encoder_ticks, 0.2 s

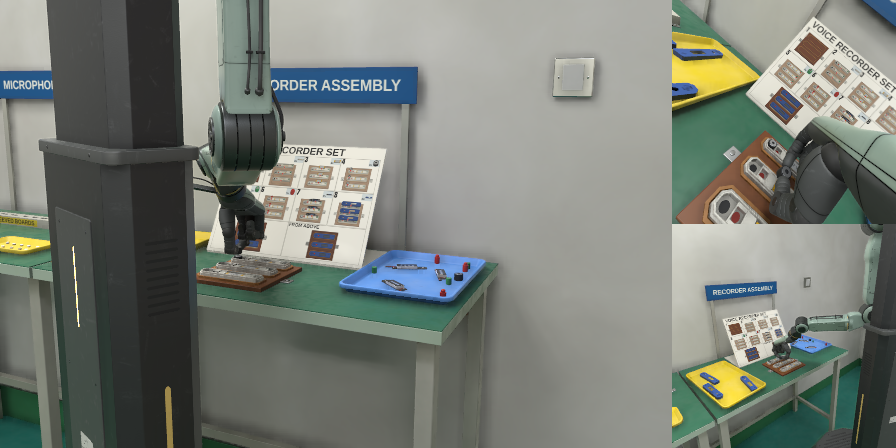R joints -67 -9 95 -25 -55 43, 303 375 51, 3 2 -100, 84 55 4, 6, tips 22 37 128, 24 72 131, 8 53 80, -13 50 71. Torso joints 831. Base. Camera -462 -854 399, 64 75 -19, 76 -65 1
1289,1949,3125,1758,1425,2533,6,22,37,128,24,72,131,8,53,80,-13,50,71,831,0,0,2048

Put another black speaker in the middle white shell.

1219,2001,3049,1685,1373,2694,2,22,40,127,24,69,129,8,52,80,-13,50,71,831,0,0,2048
